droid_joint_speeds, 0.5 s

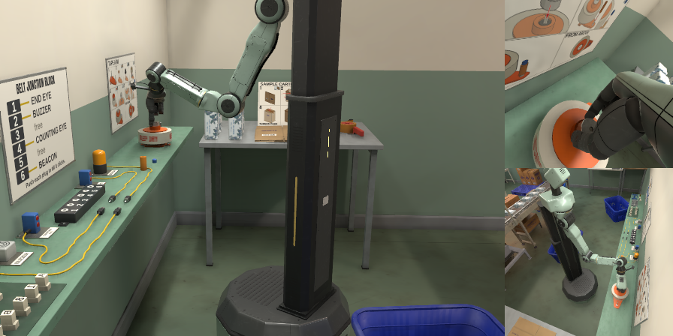R joints -22 18 99 -33 -97 56, 636 116 107, 1 1 -100, 73 -69 0, 14, tips 29 34 148, 21 79 150, 8 54 76, -13 52 67. Torso joints 726. Base. Camera -999 1673 533, 55 -79 -28, -82 -57 1

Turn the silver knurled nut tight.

[0.00, 0.01, -0.01, -0.02, -0.03, 0.02, 0.86, 0.007, -0.031, 0.008, -0.005, 0.042, 0.013, 0.000, 0.000, 0.000, 0.000, 0.000, 0.000, 0.000, 0.000, 0.000, 0.000]
